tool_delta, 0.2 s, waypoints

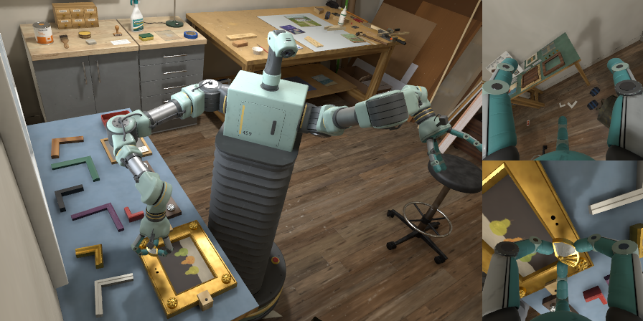R -163 984 738, -4 99 -11, -88 2 47, 32, tips 0 -22 132, 25 13 132, -19 10 131. L 737 613 881, 47 47 -75, -86 3 -51, 142, tips 0 82 147, 71 -41 147, -71 -41 147. Base. Camera 1053, 8 62 78, 99 -12 0

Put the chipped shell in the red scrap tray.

R462557476501524496485t500508495i486491492m510500495 L500500499 B500500500
